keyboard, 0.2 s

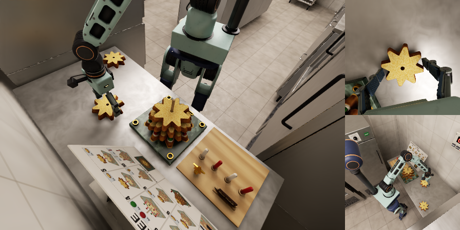R -217 585 427, 0 100 -1, -73 0 69, 120. Base. Camera 608, 9 82 56, 99 -11 0

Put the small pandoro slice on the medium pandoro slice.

> x15
